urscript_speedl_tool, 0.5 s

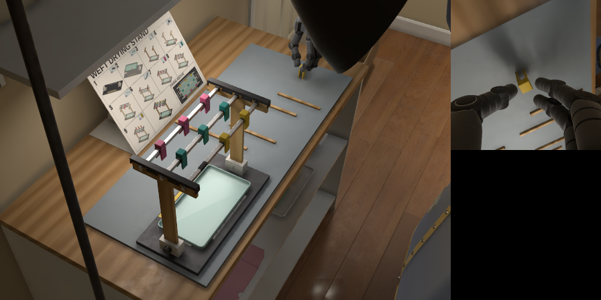R 274 1246 1657, -7 95 -30, 53 -21 -82, 26, tips 0 -25 177, 15 24 178, -15 24 178. Base. Camera 1318, 0 71 70, 100 0 0

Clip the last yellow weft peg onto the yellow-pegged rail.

speedl(in_tool([0.004, -0.004, 0.016, 0.00, -0.01, 0.01]), a=5)
rq_move(211)
set_thumb([0.000, 0.000, 0.000])
set_index([0.000, 0.000, 0.000])
set_middle([0.000, 0.000, 0.000])
set_base([0.000, 0.000, 0.000])
